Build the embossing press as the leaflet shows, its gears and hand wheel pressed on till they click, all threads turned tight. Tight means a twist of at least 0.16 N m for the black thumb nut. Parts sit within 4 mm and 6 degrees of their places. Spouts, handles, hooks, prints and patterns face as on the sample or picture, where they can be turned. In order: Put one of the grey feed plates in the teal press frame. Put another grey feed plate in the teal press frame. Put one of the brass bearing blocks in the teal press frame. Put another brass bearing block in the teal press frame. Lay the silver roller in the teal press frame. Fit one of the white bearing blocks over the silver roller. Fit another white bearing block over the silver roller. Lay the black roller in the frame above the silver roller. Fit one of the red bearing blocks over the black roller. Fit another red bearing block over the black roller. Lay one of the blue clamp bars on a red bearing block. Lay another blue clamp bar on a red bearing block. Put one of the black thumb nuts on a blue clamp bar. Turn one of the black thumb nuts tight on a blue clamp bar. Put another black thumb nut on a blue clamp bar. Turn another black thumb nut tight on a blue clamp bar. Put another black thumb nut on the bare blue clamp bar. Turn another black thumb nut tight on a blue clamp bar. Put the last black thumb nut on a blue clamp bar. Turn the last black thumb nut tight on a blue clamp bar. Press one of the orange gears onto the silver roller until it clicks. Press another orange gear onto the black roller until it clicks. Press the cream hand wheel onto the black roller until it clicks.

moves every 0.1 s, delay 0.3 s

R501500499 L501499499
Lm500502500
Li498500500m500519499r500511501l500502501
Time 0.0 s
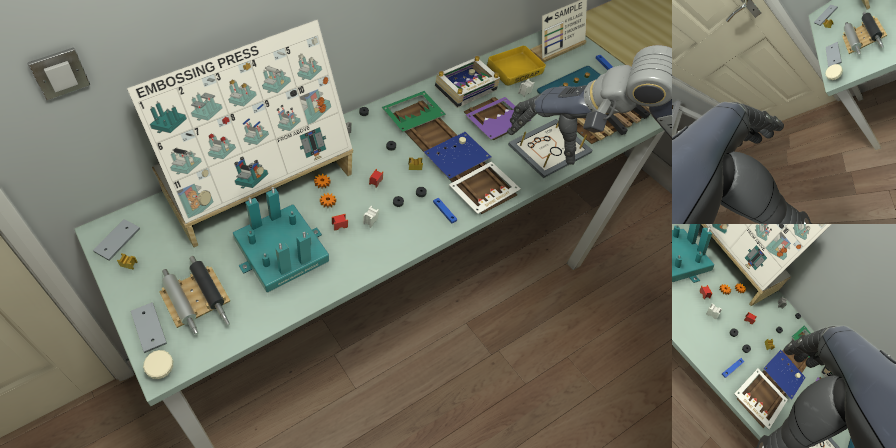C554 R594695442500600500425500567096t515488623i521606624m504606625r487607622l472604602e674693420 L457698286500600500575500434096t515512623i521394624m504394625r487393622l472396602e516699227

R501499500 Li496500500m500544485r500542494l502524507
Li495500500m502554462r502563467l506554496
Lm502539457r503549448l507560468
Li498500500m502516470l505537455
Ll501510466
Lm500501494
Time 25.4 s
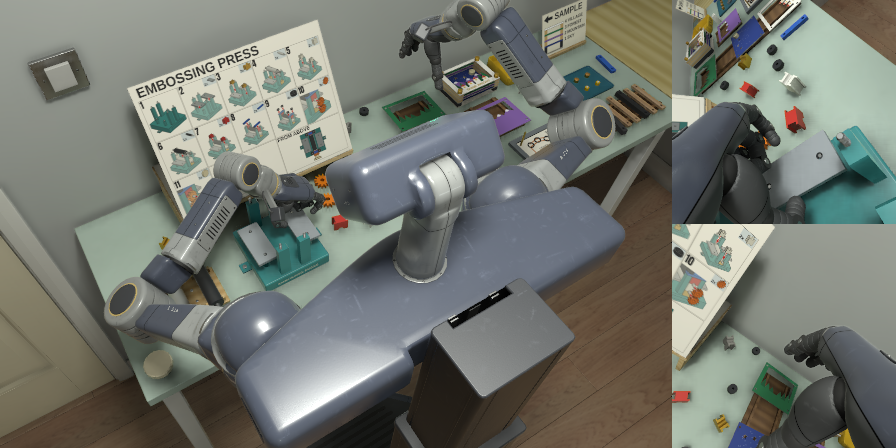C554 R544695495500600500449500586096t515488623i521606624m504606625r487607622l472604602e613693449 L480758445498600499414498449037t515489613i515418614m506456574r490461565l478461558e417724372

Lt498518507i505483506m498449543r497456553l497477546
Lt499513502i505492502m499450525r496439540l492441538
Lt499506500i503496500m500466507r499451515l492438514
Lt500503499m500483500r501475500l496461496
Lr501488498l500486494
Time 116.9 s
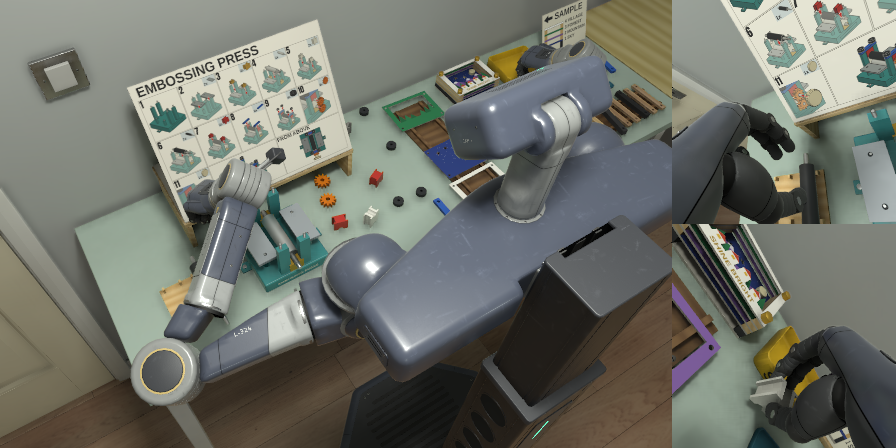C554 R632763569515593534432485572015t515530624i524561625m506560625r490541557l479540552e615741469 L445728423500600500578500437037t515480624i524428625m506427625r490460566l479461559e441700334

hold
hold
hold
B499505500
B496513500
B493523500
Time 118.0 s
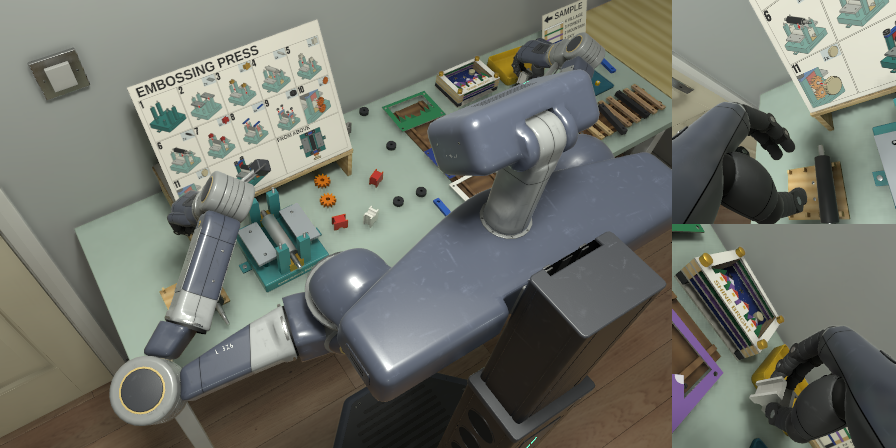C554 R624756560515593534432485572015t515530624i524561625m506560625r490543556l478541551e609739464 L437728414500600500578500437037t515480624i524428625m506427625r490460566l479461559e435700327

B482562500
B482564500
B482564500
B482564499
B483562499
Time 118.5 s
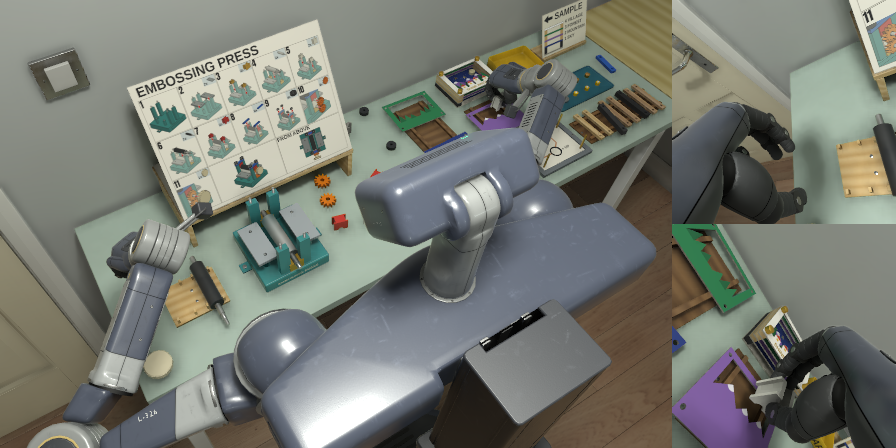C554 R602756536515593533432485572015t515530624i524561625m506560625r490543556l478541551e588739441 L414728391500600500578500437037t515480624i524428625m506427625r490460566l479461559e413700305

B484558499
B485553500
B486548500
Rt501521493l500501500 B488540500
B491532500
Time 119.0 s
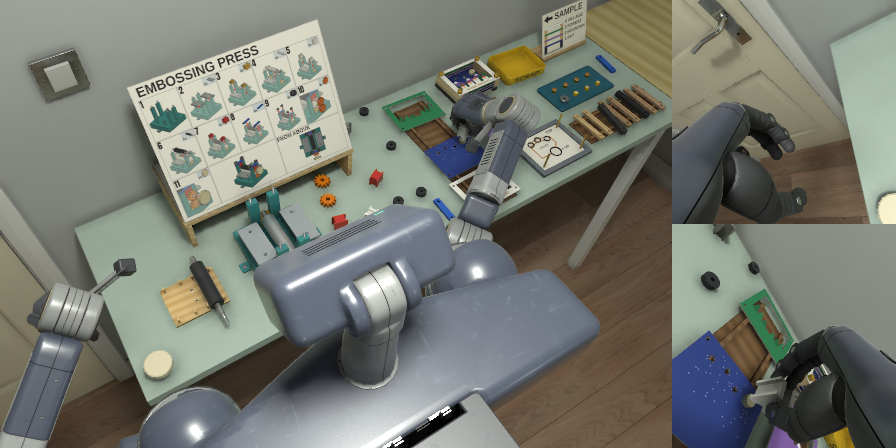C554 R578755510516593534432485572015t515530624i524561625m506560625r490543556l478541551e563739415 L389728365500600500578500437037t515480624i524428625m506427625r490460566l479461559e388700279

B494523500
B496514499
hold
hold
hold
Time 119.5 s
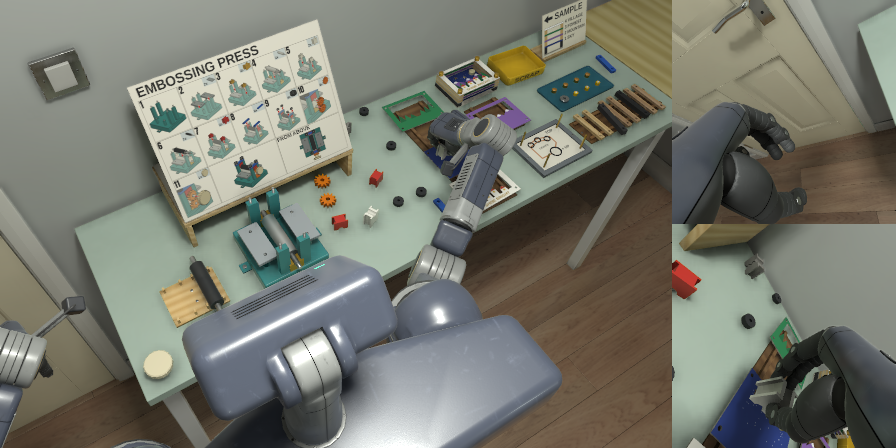C554 R564755496516593534432485572015t515530624i524561625m506560625r490543556l478542551e548739399 L376728351501600500578500437037t515480624i524428625m506427625r490460566l479461559e373700263

hold
hold
R498498498
R495497496
R488496494500501500500
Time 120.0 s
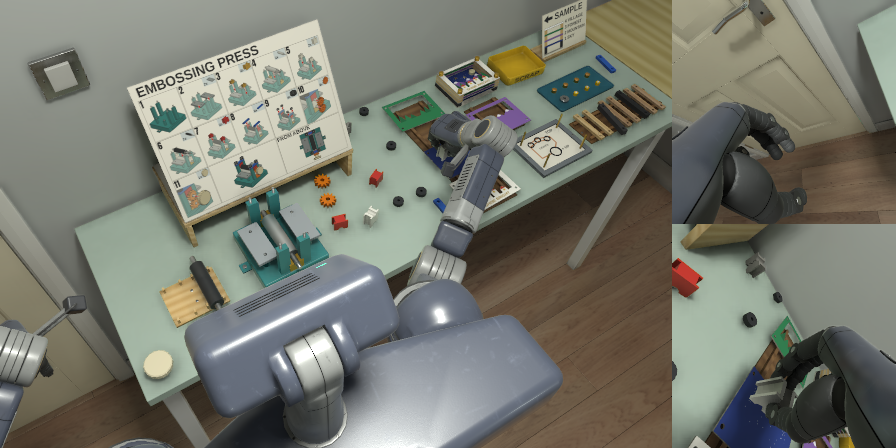C554 R565756496516593533433485572015t515530624i524561625m506560625r490543556l478542551e548739398 L377728351500600500578500437037t515480624i524428625m506427625r490460566l479461559e372700263

R477493490499502499500
R465490485
R454486480499502499500
R447484477498503499500
R444483477498504499500
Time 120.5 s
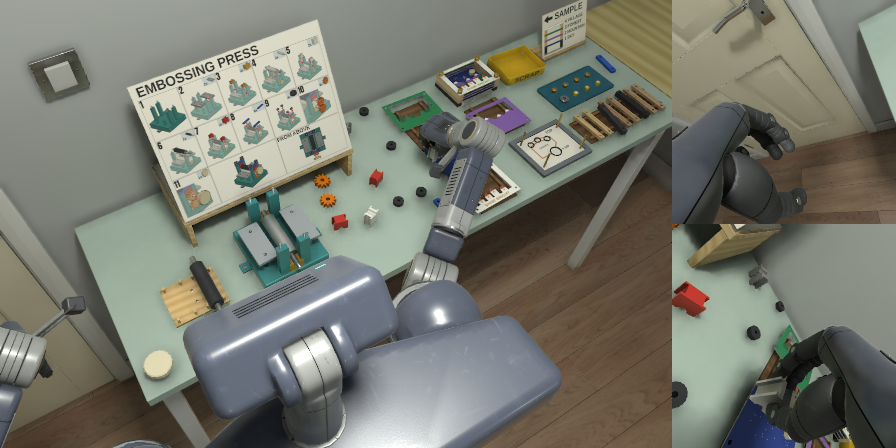C554 R557753493517593533434486574015t515530624i524561625m506560625r490543556l478542551e545742396 L377728351500600500578500437037t515480624i524428625m506427625r490460566l479461559e372700262

R443483477498503498500
R443483476497503498500
R444484476497503499500
R444483477498503499500
R444483477498503499500m500488494
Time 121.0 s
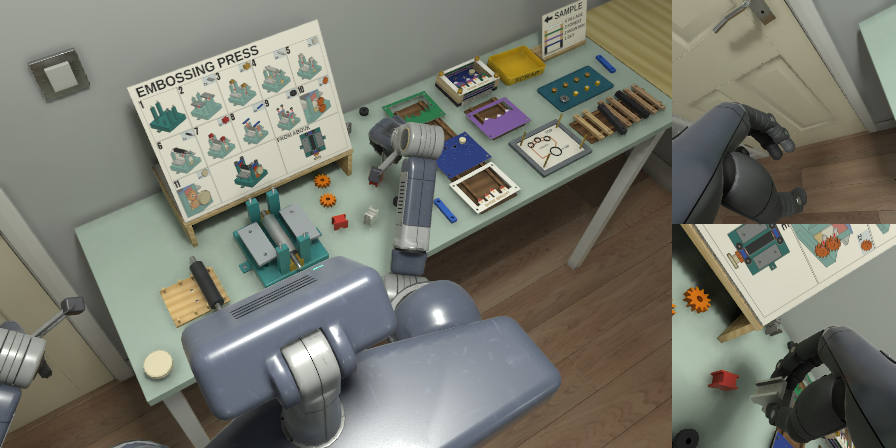C554 R527745481521593529438490577015t515530624i524561625m506560625r490543556l478542551e533748391 L376728351500600500578500437037t515480624i524428625m506427625r490460566l479461559e372700263

R444483476498504499500
R444484476498504499500
R444483477498503499500
R444484477498503499500
R446486477498503499500
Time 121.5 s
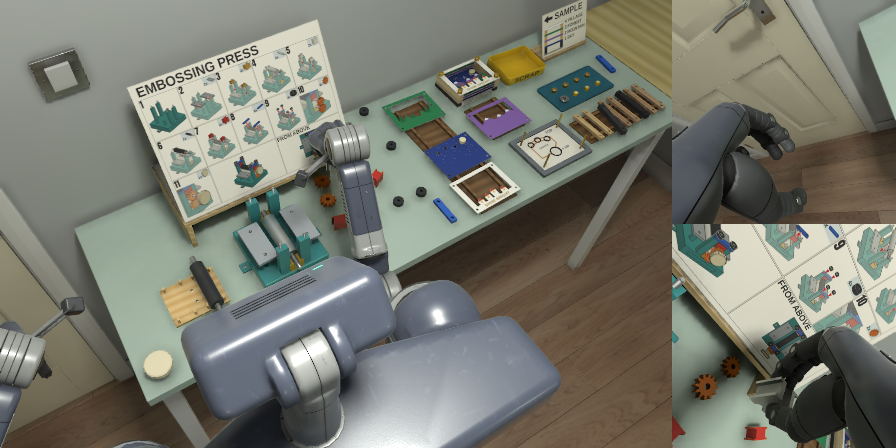C554 R496736468525594524443495582015t515530624i524561625m507560625r490543556l478542551e520747390 L376728351500600500578500437037t515480624i524428625m506427625r490460566l479461559e372700263

R450489479498502499500
R460499483498502499500
R471510487
R483518492499501500500
R493522496
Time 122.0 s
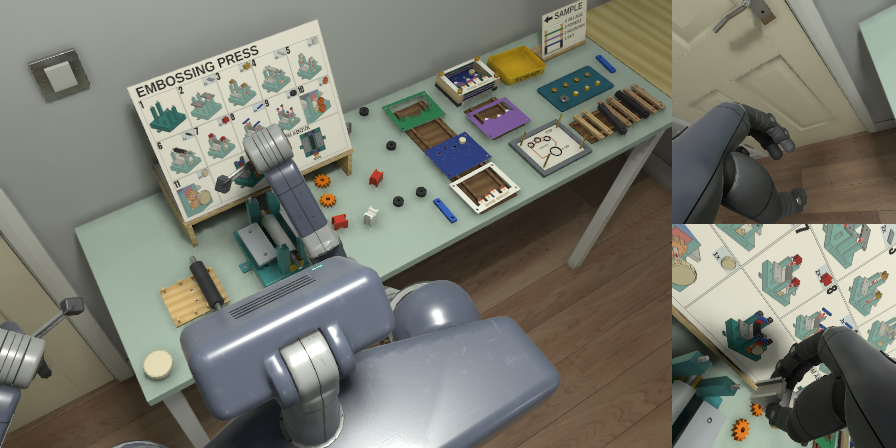C554 R466729456529594519447499585015t515530624i524560625m507560625r490543556l478542551e504739392 L376728351500600500578500437037t515480624i524428625m506427625r490460566l479461559e372700262

R499518499500500501500
R501511500
R502505500
hold
hold
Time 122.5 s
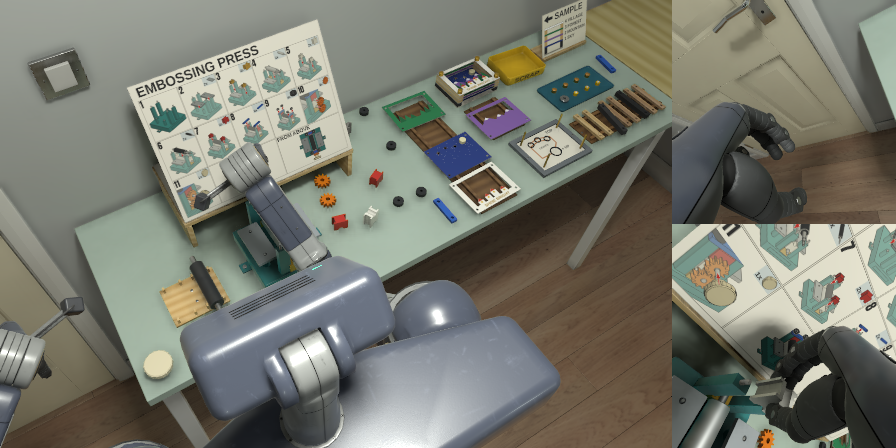C554 R459738453529594517448500586015t515530624i524560625m507560625r490543556l478542551e502742387 L376728351500600500578500437037t515480624i524428625m506427625r490460566l479461559e372700262

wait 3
R503500500
hold
hold
Rt502522493i498492498
hold
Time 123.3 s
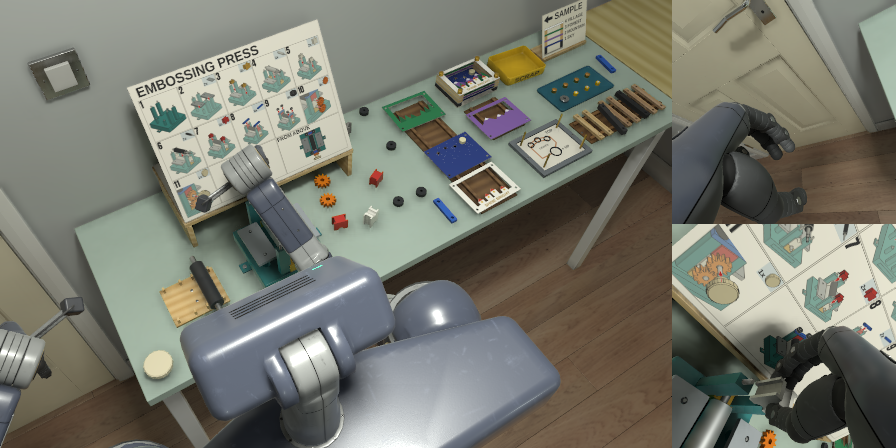C554 R460739453529594517448500586015t515530624i524560625m507560625r490543556l478542551e503743387 L376728351500600500578500437037t515480624i524428625m506427625r490460566l479461559e372700262

hold
R502500500502499501500
R502501501504498502500
R501503501506498503500
R501505501506498503500
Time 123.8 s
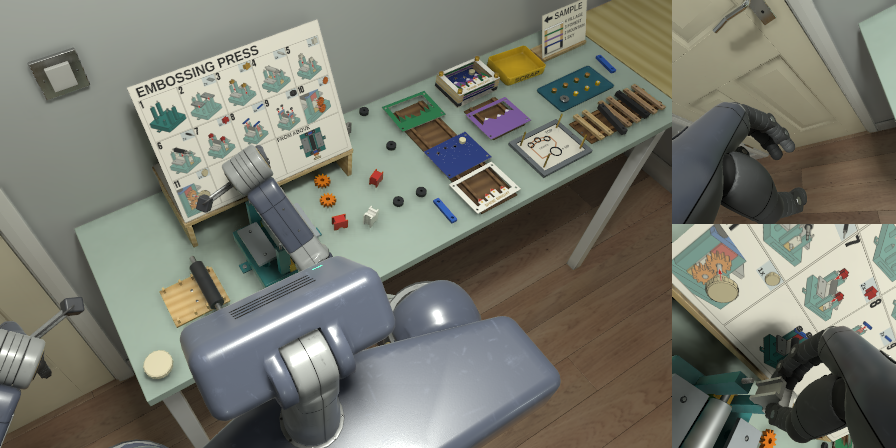C554 R460739453529594517448500586015t515530624i523561625m507560625r490543556l478542551e503743387 L376728351500600500578500437037t515480624i524428625m506427625r490460566l479461559e372700262

R502506501504498502500
R501506500
R501504499
R501503499
hold
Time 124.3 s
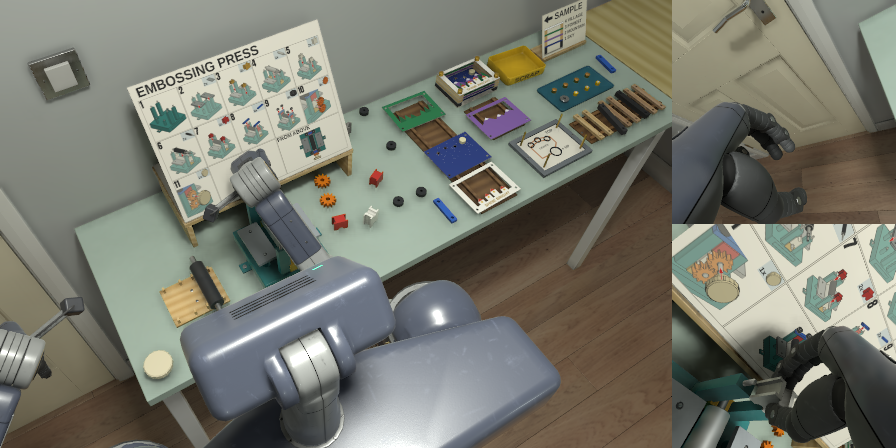C554 R460742454524593527446490583015t515530624i523561625m507560625r490543556l478542551e506748383 L376728351500600500578500437037t515480624i524428625m506427625r490460566l479461559e372700262

hold
hold
R502503500
R502506500t502519494i500493498m498490496
R501512500t502517495i500494498m499491496
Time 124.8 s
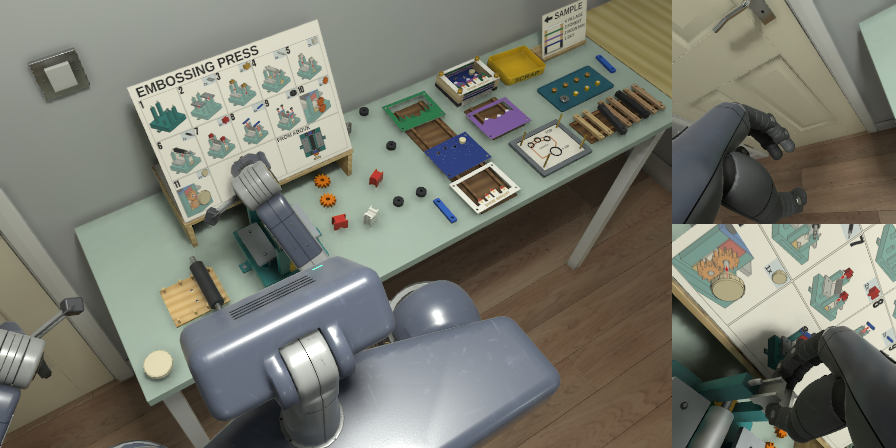C554 R460743454524593527445490583015t515530624i523561625m507560625r490543556l478542551e507749383 L376728351500600500578500437037t515480624i524428625m506427625r490460566l479461559e372700262

R501518500t501515495i500495498m499492496
R502521500500500501500t501514496m500492497
R502520500i499496499m499493497
R502518500t501513496
R501514500i499497499
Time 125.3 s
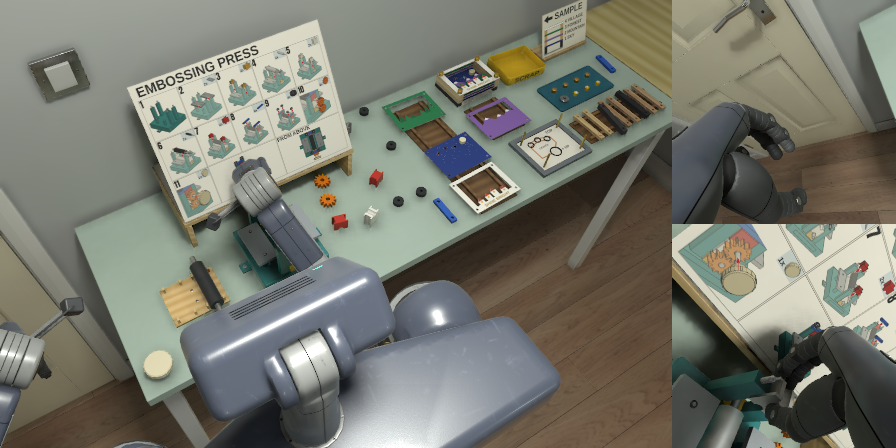C554 R460748454524593527445490583016t515530624i524561625m507560625r490543556l478542551e509751380 L376728351500600500578500437037t515480624i524428625m506427625r490460566l479461559e372700262

R501508500t501512497
R502504500m500494497
hold
hold
hold
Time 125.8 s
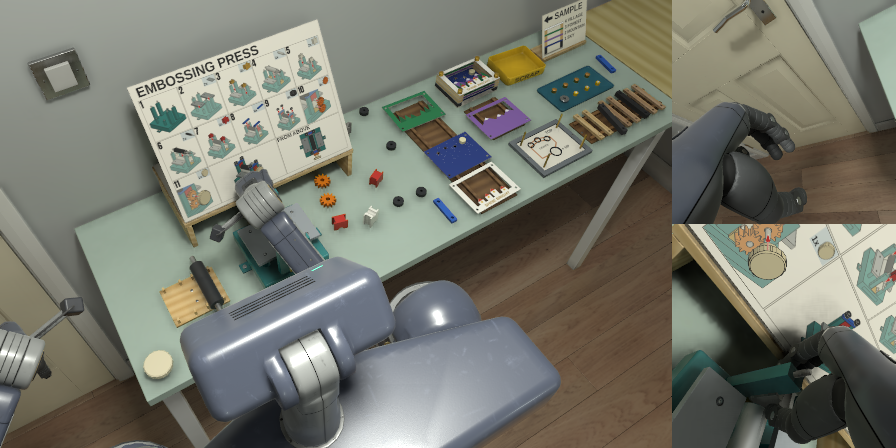C554 R460757454523593527445490583016t515529624i523561625m506560625r490543556l478542551e511754377 L376728351500600500578500437037t515480624i524428625m506427625r490460566l479461559e372700262

Rt501506499i500498500m500496499
Rt501500500i500501500m500499500
Rt500499500i500502500m500501500
R502503500t500497500i500503500m500503500
Rt500497500i500503500m500503500
hold
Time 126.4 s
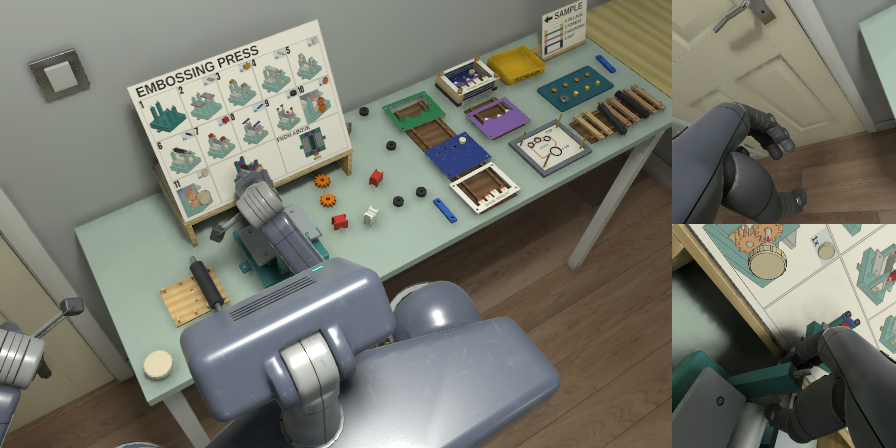C554 R460757454523593527445490583017t514529624i523562625m507561625r490543556l478542551e511754377 L376728351500600500578500437037t515480624i524428625m506427625r490460566l479461559e372700263

Rt501497500
hold
Rt502496501m500501500
hold
R501501500500500500500t502496501m500502500
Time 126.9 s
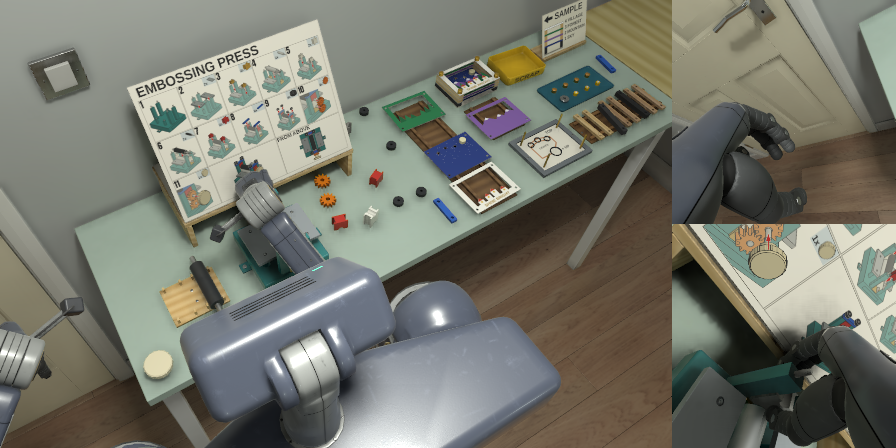C554 R460757454523593527445490583022t513528624i523565625m507564625r490543556l478542551e511754377 L376728351500600500578500437037t515480624i524428625m506427625r490460566l479461559e372700263

R501500499
R501495499t503497501
R501488499
R501476499t501501500m500501500r500499502l500499501
R502464499t500503499i500501500r500498504l501498503
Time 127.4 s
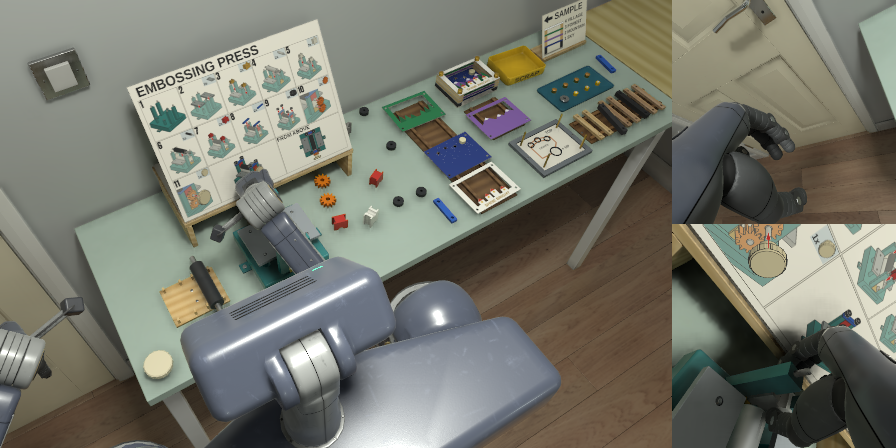C554 R460757454524593527445490583024t513525624i523565625m507565625r490543556l478542551e511754377 L376728351500600500578500437037t515480624i524428625m506427625r490460566l479461559e372700263

R506460500500499500500r500497505l501498506
R512463501499498500500t499502500m500501500r500499506l500500504
R523473502498496501500i500501500l500500502
R534488502498494501500r500500504l500500502
R544503503497492500500r500500502
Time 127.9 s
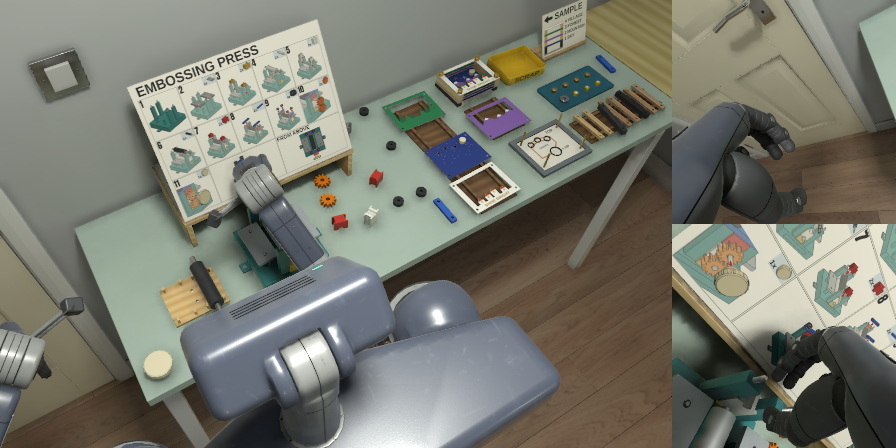C554 R461743454523593527445490583025t516526624i523566625m507566625r490541560l478540554e507749382 L376728351500600500578500437037t515480624i524428625m506427625r490460566l479461559e372700262

R552516504496490500500r500500502
R556522505496490501500l501500501
R557524505496490501500
R556524504496489500500
R555523504496489499500l500499501
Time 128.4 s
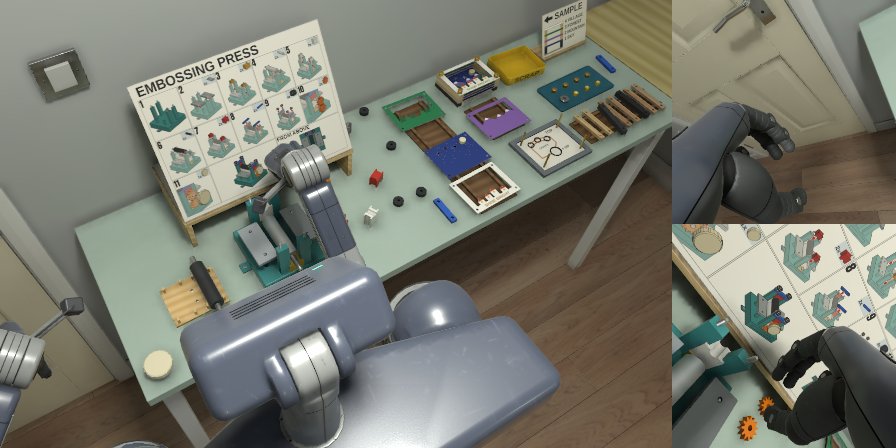C554 R480739455519595525435493575025t515527624i523567625m507567625r490541565l478540558e515751384 L376728351500600500578500437037t515480624i524428625m506427625r490460566l479461559e372700262

R552524504496490499500
R545525503497492500500
R534523502498494500500
R523520501499496499500
R513515501499498499500
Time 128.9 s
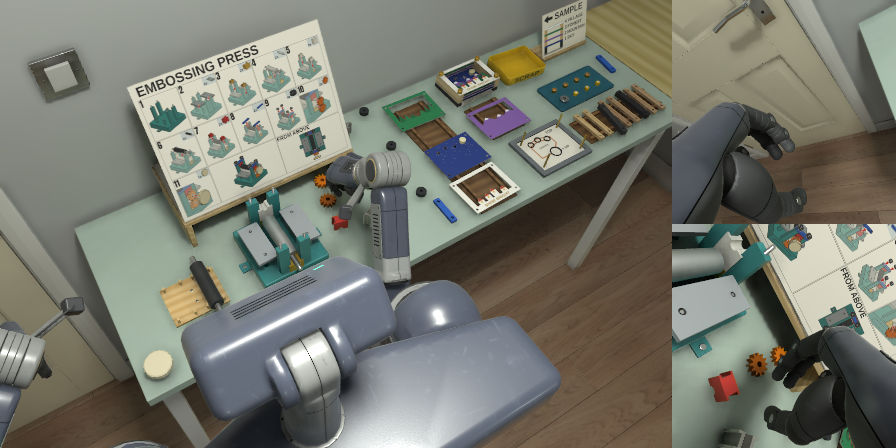C554 R510753458515597521421498561025t515527624i523567625m507567625r490541566l479539559e528756380 L376728351500600500578500437037t515480624i524428625m506427625r490460566l479461559e372700262

R505510500
R501505499500500500500
R500502499
hold
hold
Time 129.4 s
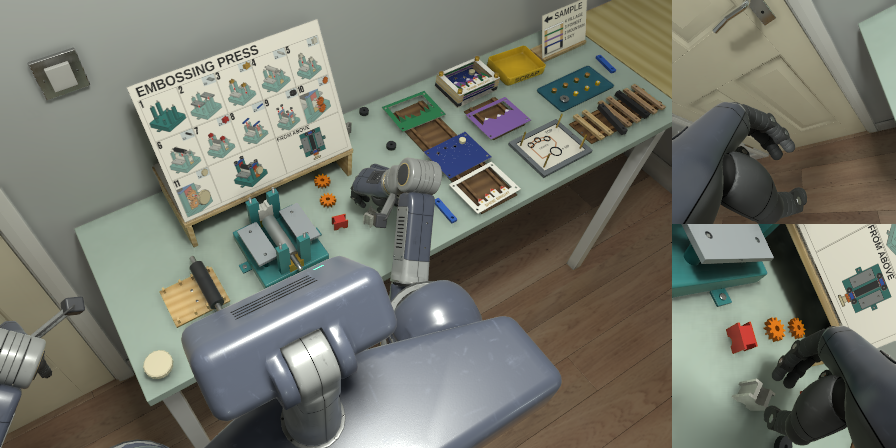C554 R521763459514597520417500556025t515527624i523567625m507567625r490541566l478539559e532758377 L376728351500600500578500437037t515480624i524428625m506427625r490460566l479461559e372700263

hold
hold
R500499499
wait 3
Re505500500
Re515500500
Re521500499
Re523498499
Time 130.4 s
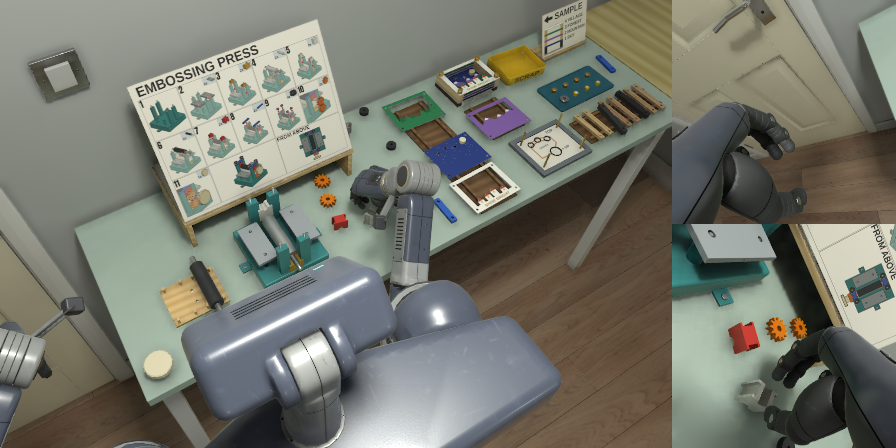C554 R520763459514597520417500556025t515527624i523567625m507567625r490541566l478539559e532758376 L376728351500600500578500437037t515480624i524428625m506427625r490460566l479461559e372700263

R500499500e524497499
Re525496500
Re525496500
Re525494500
Re526492500
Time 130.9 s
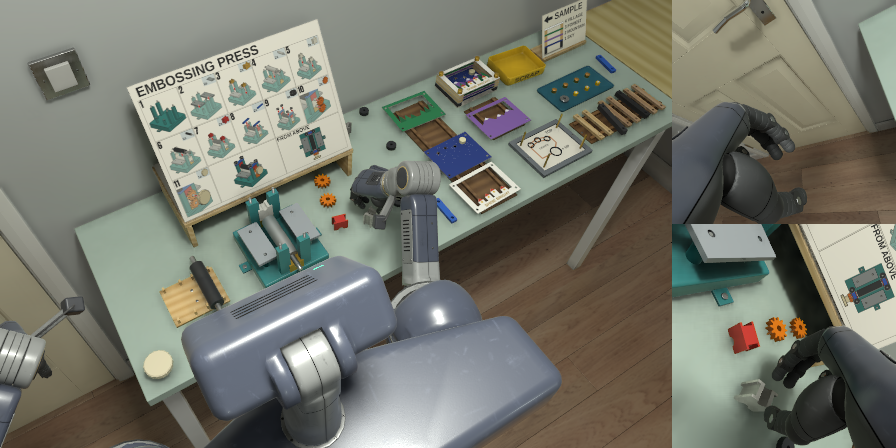C554 R520763459514597520417500556025t515527624i523567625m507567625r490541566l478539559e543757376 L376728351500600500578500437037t515480624i524428625m506427625r490460566l479461559e372700263

Re526491500
Re527489501
Re528487501
Re528484502
Re529482502
